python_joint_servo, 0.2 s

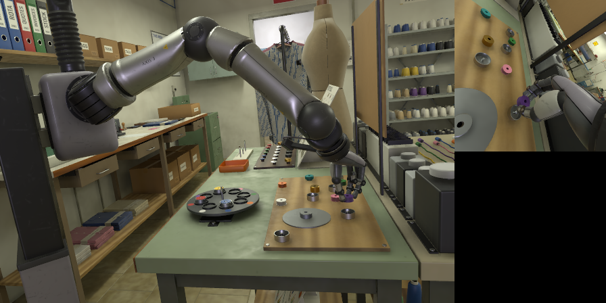R joints 122 35 -39 73 78 -44 -106, 473 -523 45, 0 1 -100, 100 3 0, 19, tips 13 24 104, 20 55 105, 5 55 105, -9 35 49. Torso joints 805. Base. Camera -76 -975 304, 49 85 -20, 85 -52 -11
arm.servo_j([2.121, 0.610, -0.674, 1.271, 1.353, -0.769, -1.846])
arm.gripper.move(0.019)
arm.move_thumb(0.013, 0.024, 0.104)
arm.move_index(0.020, 0.055, 0.105)
arm.move_middle(0.005, 0.055, 0.105)
arm.move_ring(-0.009, 0.035, 0.049)
torso.move(0.805)
base.move(0.000, 0.000, 0.000)

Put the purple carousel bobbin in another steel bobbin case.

arm.servo_j([2.127, 0.630, -0.701, 1.271, 1.354, -0.793, -1.864])
arm.gripper.move(0.004)
arm.move_thumb(0.014, 0.035, 0.102)
arm.move_index(0.019, 0.050, 0.104)
arm.move_middle(0.005, 0.051, 0.103)
arm.move_ring(-0.008, 0.035, 0.048)
